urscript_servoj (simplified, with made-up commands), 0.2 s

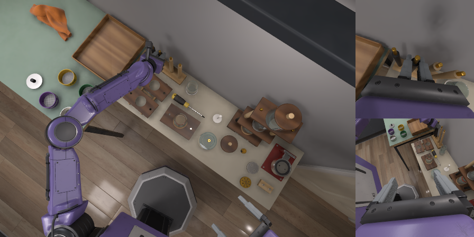R joints 144 84 75 140 113 74 -30, 329 -124 1214, 23 70 -67, 94 -33 -2, 94. L joints 100 38 49 64 63 25 50, 766 346 922, 75 3 -66, 4 -100 0, 19. Torso joints 765. Base. Camera 428 89 1794, 13 6 -99, 45 -89 0
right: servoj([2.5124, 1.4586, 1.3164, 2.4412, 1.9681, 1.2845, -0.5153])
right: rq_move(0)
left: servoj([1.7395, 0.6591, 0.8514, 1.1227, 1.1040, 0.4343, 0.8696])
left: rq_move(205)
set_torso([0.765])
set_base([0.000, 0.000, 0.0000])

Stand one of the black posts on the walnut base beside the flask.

left: servoj([1.8762, 0.7962, 0.8232, 1.4399, 0.8240, 0.5588, 1.0643])
left: rq_move(254)
set_base([0.000, 0.000, -0.0002])
